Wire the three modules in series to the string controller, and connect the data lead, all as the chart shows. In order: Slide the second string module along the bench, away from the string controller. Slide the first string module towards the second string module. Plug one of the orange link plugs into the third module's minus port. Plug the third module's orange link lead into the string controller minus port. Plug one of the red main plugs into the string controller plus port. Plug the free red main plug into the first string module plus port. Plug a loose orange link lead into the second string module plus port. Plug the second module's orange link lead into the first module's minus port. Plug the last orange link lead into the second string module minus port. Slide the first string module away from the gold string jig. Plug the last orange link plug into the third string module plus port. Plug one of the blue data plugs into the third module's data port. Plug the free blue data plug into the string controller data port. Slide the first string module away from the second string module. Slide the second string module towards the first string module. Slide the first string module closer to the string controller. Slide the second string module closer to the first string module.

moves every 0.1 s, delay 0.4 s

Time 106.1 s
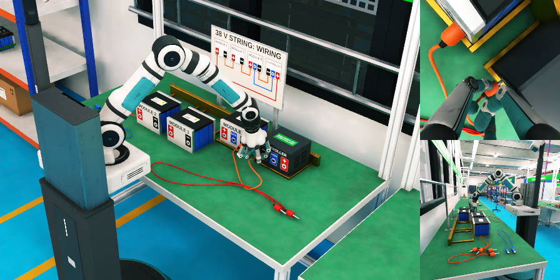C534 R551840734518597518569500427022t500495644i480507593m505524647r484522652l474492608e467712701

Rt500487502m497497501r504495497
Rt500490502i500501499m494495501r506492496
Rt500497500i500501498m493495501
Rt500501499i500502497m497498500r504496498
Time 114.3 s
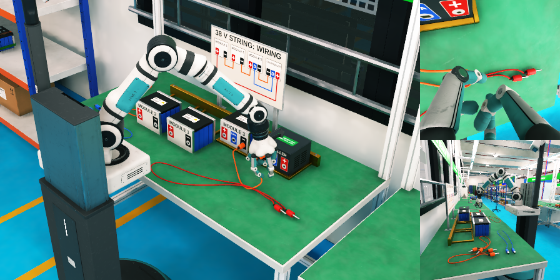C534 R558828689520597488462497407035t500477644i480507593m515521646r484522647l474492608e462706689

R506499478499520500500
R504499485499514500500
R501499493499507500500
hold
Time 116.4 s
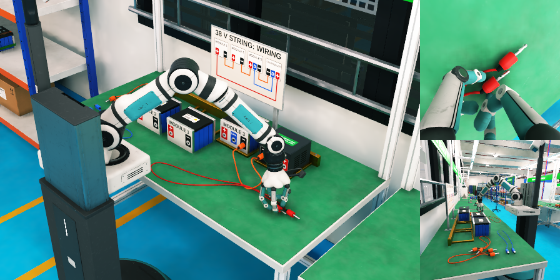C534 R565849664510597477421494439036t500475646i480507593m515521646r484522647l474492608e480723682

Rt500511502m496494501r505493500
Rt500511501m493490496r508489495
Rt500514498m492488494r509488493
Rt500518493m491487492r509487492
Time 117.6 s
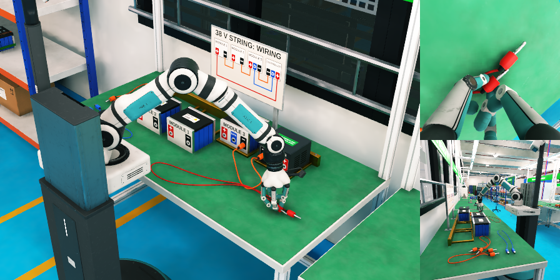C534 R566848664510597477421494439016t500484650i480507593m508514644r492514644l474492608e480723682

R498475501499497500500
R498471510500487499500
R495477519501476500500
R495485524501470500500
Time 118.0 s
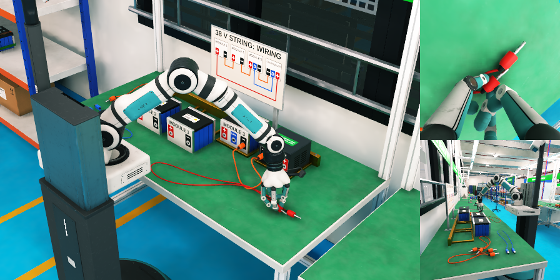C534 R565848664510597477421494439016t500484651i480507593m508513644r493513644l474492608e480723682

R496491524501469499500
R496494524502468499500
R495495525502468499500
R495496524502468499500
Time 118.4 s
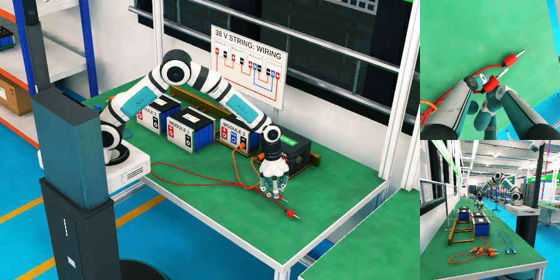C534 R565838670516597481439494421015t500483651i480507593m508513644r493513644l474492608e474716683

R496497524502468500500
R496497524502467500500
R496496524502467500500
R496495524502468500500
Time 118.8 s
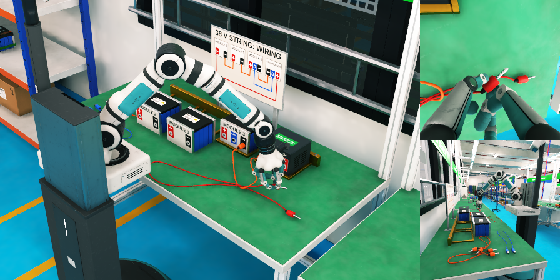C534 R564836681524597493482497402015t500483651i480507593m508513644r493513643l474492608e469712685

R497496525502468500500
R501501527502470500500
R506506527501474500500
R509511522501485500500
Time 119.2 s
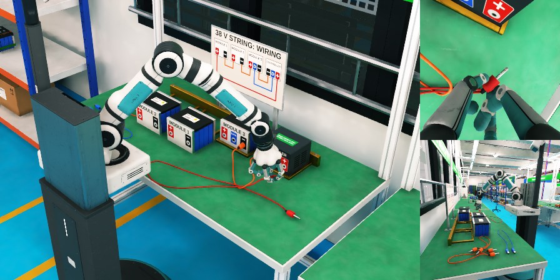C534 R562835692524597507530499405015t500483651i480507593m508513644r493513643l474492608e468710686

R510513516501495500500
R507508508500499500500
R502502502
hold
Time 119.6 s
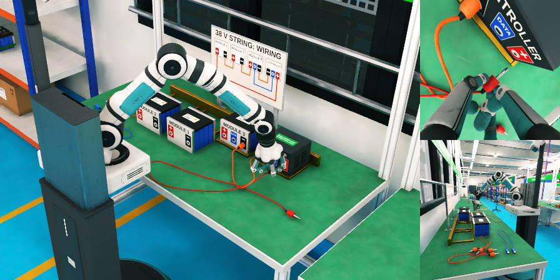C534 R563836703519597517564501423015t500483651i480507593m508513644r493513643l474492608e470713688

hold
hold
hold
hold
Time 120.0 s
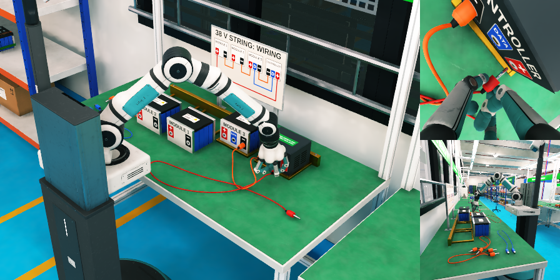C534 R566840708518597518567501426015t500483651i480507593m508513644r493513643l474492608e474717689

R501498501501501500500
R502498502501502500500
R503499502501502500500
R503499503
R502499503
R501499503500500499500
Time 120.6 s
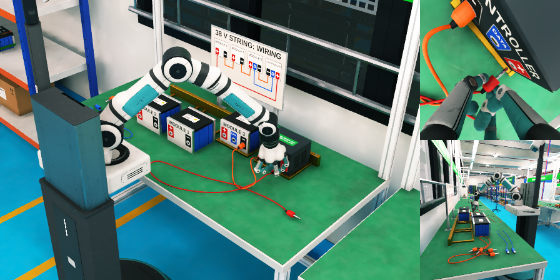C534 R567839708518597519566502425015t500483651i480507593m508513644r493513643l474492608e474717689

R502499503
R503498504
R503499504
R503499504
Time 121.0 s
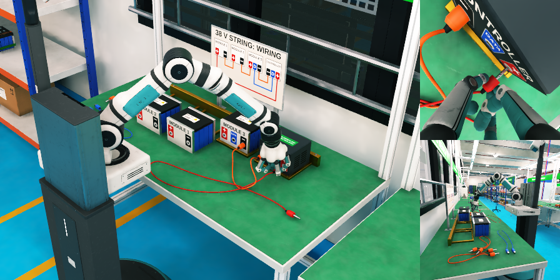C534 R568839709518596519565502424015t500483651i480507593m508513644r493513643l474492608e475718690

R503499504
R503498504
R504498505
R504498505
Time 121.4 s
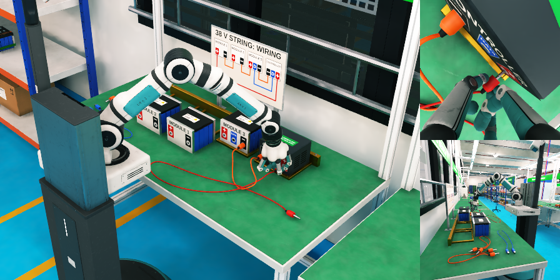C534 R570839711519596519565502424015t500483651i480507593m508513644r493513643l474492608e476719691

R503498504
hold
hold
hold
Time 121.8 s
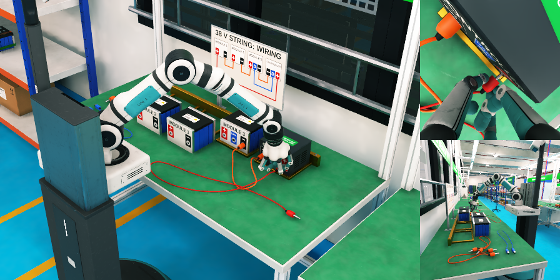C534 R571840712519596519565502424015t500483651i480507593m507513643r492513644l474492608e477720691

Rt500494499m505506500r495506500
Rt500489500
Rt500488500m505506500r495506499
Rt500486500m504506499r496506499
Rt500488499m505506501r495507501
Rt500497498m504504503r497504503
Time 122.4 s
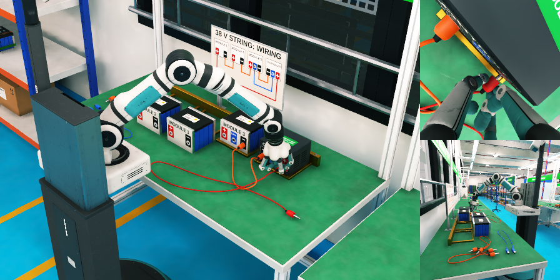C534 R572840712519596519565502424016t500483651i480507593m507513643r492514644l474492608e477720692

Rt500505497m503502503r498501503
R499499500t500510496m501500503r500499503
Rt500508496m500499501
Rm500499501
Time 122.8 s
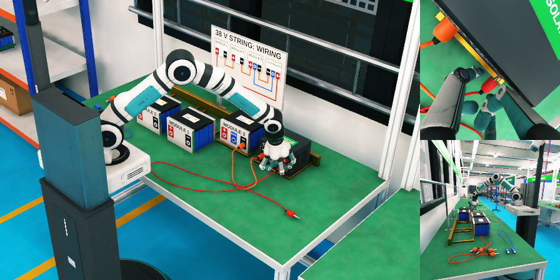C534 R572839713519596519565502424039t500467651i480507593m513520642r486521643l474492608e477720692

Rr500499500
hold
R498499499t500501499
R495500496500498500500t500501500
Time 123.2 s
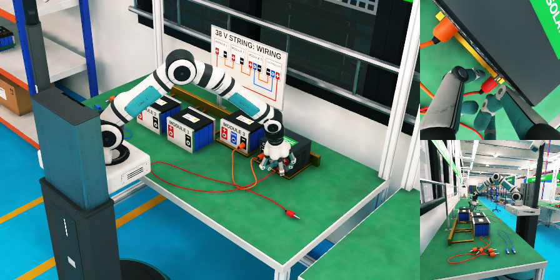C534 R572839713519596519565502424038t500474646i480507593m516523646r484522647l474492608e477720692

R491502492499496500500
R489502491499495500500
R490501492499495500500
R494500495
hold
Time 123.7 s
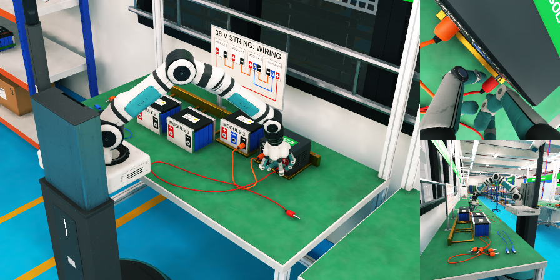C534 R572839712519596519566502425036t500476645i480507593m516522647r484522647l474492608e477720691

R499499500
Rt500500499
Rt500505502m498497500r502497500
Rt500505502m497496500r503496500
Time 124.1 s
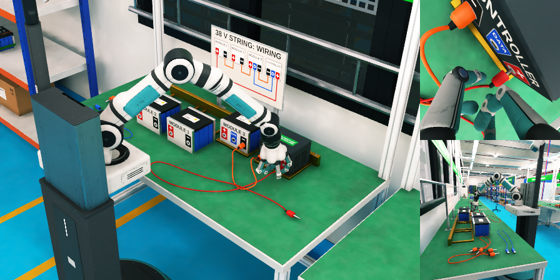C534 R568841709518597519571501429036t500477645i480507593m516522647r484522647l474492608e476718690

Rt500505501m496494498r504494498
Rt500510498m495493497r505493497
Rt500511496m495493497r505493496
Rt500511496m496494497r504494497
Rt500511495m496493496r504494497
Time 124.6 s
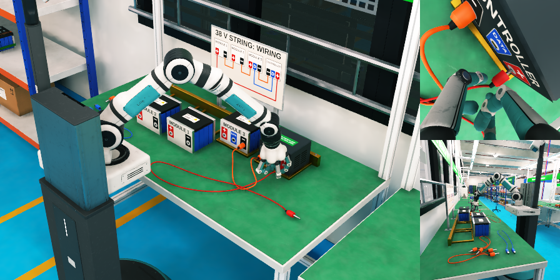C534 R568841709518597519571501429029t500480647i480507593m514519647r486519647l474492608e476718690

Rt500511495m496492495r504495498
R499499500500499499500t500512494r504495498
Rt500513492r504495497
R499499500500500500500r504495497
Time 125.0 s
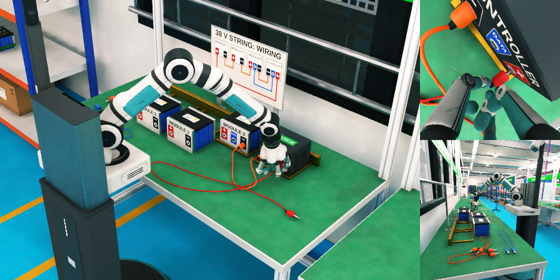C534 R568841709518597519571501429012t500490644i480507593m509515644r491512643l474492608e476718690

Rm499491496r504494496
hold
Rm500492497
R502499503
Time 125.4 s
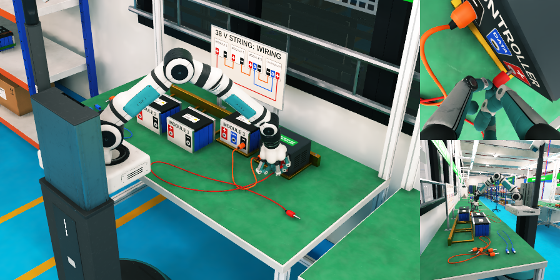C534 R568841709518596519571500430007t500494644i480507593m507516644r494509642l474492608e476718690

R505499505
R507498507
R508498509
R509499510m503493498r506496496
R510499510t500510493r507496496
